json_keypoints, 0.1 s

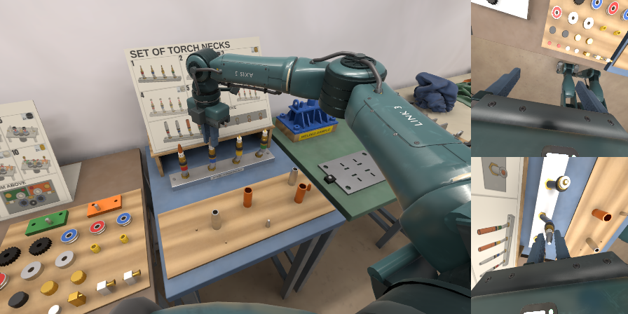R 580 -167 958, 0 0 -100, -89 -45 0, 20. L 314 364 1067, 0 0 -100, 0 -100 0, 110. Base. Head -24 41. Camera 106 -34 1316, 69 -31 -65, -41 -91 0
{"right": {"points": [580.0, -167.0, 1077.9, 597.9, -157.9, 957.9, 562.3, -175.8, 957.8]}, "left": {"points": [314.1, 363.6, 1186.8, 314.1, 298.6, 1066.8, 314.1, 428.6, 1066.8]}, "base": [0.0, 0.0, 0.000], "head": [-0.419, 0.714]}

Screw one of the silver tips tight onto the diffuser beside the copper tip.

{"right": {"points": [580.0, -167.0, 1078.1, 591.4, -150.4, 958.1, 568.8, -183.3, 958.1]}, "left": {"points": [314.1, 363.7, 1186.9, 314.0, 298.7, 1066.9, 314.0, 428.7, 1066.9]}, "base": [-0.1, -0.1, 0.000]}
